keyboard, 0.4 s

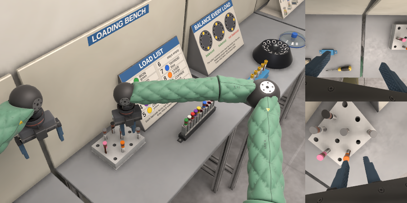R -99 982 832, 0 100 0, 95 0 33, 33. L -355 814 626, 0 100 0, 80 0 60, 110. Camera 1142, 0 70 72, 100 0 0

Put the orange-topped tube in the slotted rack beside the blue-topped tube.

R> a21 f19 s13 q2
